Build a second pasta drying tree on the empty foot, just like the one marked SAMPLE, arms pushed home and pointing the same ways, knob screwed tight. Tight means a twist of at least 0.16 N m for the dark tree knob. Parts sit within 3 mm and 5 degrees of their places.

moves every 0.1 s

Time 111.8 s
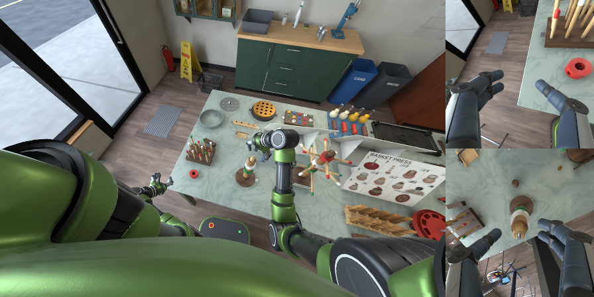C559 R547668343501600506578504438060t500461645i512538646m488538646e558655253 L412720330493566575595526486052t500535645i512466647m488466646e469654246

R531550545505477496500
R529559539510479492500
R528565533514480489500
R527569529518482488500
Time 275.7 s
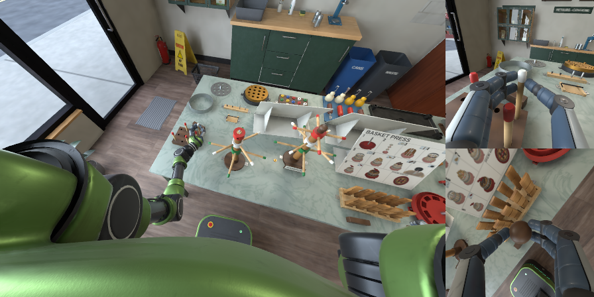C559 R698672253529584546539533414028t500477645i512522646m488522646e605644227 L462696407502503600600500498010t500516645i512489647m488490647e448655275

Lt500490496i500507497m500506497
Li500508497m500507497
hold
hold
L498490499
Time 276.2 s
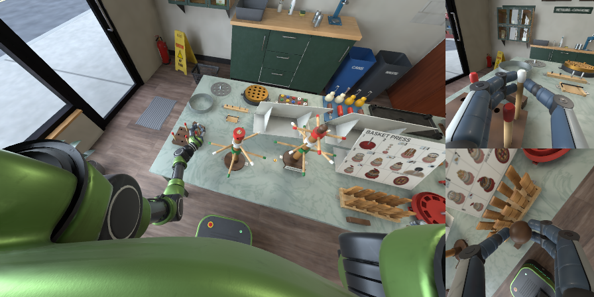C559 R698672253529584546539533414028t500477645i512522646m488522646e605644227 L462696407502503600600500498008t500514645i512489647m488490647e448655275

L498481499
L498471499
L500465498499501499500
L504461498497502495500
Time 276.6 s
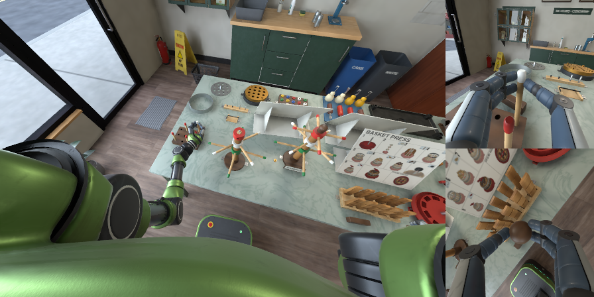C559 R698672253529584546539533414028t500477645i512522646m488522646e605644226 L462688407503503600600500497008t500514645i512489647m488490647e449656271

L509460497492504490500
L519466497485508481500
L526473496478511474500
L532480496473514469500
